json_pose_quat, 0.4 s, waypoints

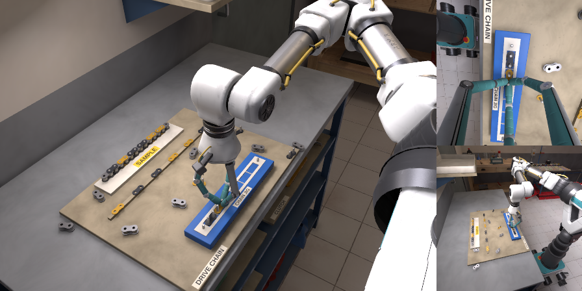R 415 -149 54, 0 0 -100, 91 -42 0, 2, tips 0 -10 199, 6 3 199, -6 3 200. Base. Camera 104 314 694, 43 -63 -65, -84 -54 -3
{"arm": {"position": [0.415, -0.149, 0.054], "rotation": [0.001, 0.841, 0.540, 0.000], "gripper": 0.002, "thumb": [0.000, -0.010, 0.199], "index": [0.006, 0.003, 0.199], "middle": [-0.006, 0.003, 0.200]}, "base": [0.000, 0.000, 0.000]}

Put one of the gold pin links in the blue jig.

{"arm": {"position": [0.415, -0.149, 0.053], "gripper": 0.009, "thumb": [0.000, -0.014, 0.199], "index": [0.008, 0.004, 0.200], "middle": [-0.009, 0.004, 0.200]}}
